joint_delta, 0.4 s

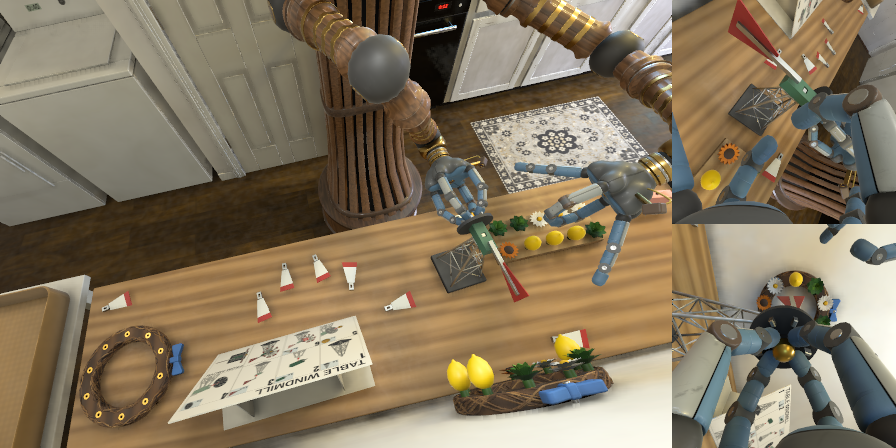R joints -12 105 -146 119 17 -110 -163, 671 84 1038, 100 6 -1, 5 -70 71, 21, tips 0 -20 178, 20 0 178, 0 21 178, -21 0 178. L joints 53 71 -69 86 111 -81 124, 760 202 1112, 4 -76 -64, 5 -64 77, 30, tips 0 24 163, 146 0 158, 0 -25 163, -146 0 157. Torso joints 333. Base. Camera 989 -268 1754, -47 2 -88, 20 98 -9

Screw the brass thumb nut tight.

R587431589499392476759485t500508497i487501494m500488494r512500494 L499500500499500500500499t500500500i500500501m500500500r500500500 B500500500
